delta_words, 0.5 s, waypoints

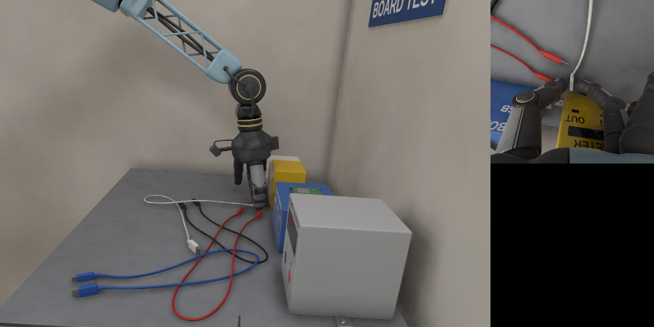R 55 353 872, 17 99 -2, -15 5 99, 13, tips 0 -19 176, 30 125 157, 0 17 178, -30 122 159. Camera 378, 2 29 96, 100 -7 0

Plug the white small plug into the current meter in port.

R down 2 near 2 tipaway 2 tipleft 1 open 1t500499500i500499500m500501501r500503498
